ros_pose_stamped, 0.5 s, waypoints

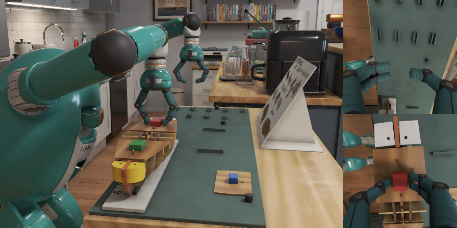R 381 -81 120, 0 0 -100, 100 -1 0, 38, tips 0 -28 145, 12 27 147, -12 27 146. L 434 345 164, 0 -1 -100, 100 0 0, 35, tips 0 27 129, 12 -26 131, -12 -25 131. Base. Camera 597 -1119 384, -16 96 -23, 99 16 0
right_pose: {position: {x: 0.3809, y: -0.0809, z: 0.1197}, orientation: {x: 0.711, y: 0.703, z: 0.001, w: 0.001}}
right_gripper: {position: 0.0376}
right_thumb: {thumb_x: 0.0000, thumb_y: -0.0277, thumb_z: 0.1451}
right_index: {index_x: 0.0115, index_y: 0.0268, index_z: 0.1465}
right_middle: {middle_x: -0.0115, middle_y: 0.0273, middle_z: 0.1462}
left_pose: {position: {x: 0.4336, y: 0.3445, z: 0.1643}, orientation: {x: 0.707, y: 0.707, z: -0.003, w: 0.002}}
left_gripper: {position: 0.0350}
left_thumb: {thumb_x: 0.0000, thumb_y: 0.0266, thumb_z: 0.1295}
left_index: {index_x: 0.0115, index_y: -0.0257, index_z: 0.1311}
left_middle: {middle_x: -0.0115, middle_y: -0.0253, middle_z: 0.1310}
base: {forward: 0.0000, left: 0.0000, turn_left: 0.000}

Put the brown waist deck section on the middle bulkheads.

right_pose: {position: {x: 0.3826, y: -0.0821, z: 0.1351}, orientation: {x: 0.708, y: 0.706, z: 0.002, w: 0.005}}
right_gripper: {position: 0.0432}
right_thumb: {thumb_x: 0.0000, thumb_y: -0.0304, thumb_z: 0.1450}
right_index: {index_x: 0.0115, index_y: 0.0300, index_z: 0.1466}
right_middle: {middle_x: -0.0115, middle_y: 0.0298, middle_z: 0.1461}
left_gripper: {position: 0.0351}
left_thumb: {thumb_x: 0.0000, thumb_y: 0.0269, thumb_z: 0.1295}
left_index: {index_x: 0.0115, index_y: -0.0252, index_z: 0.1310}
left_middle: {middle_x: -0.0115, middle_y: -0.0247, middle_z: 0.1309}
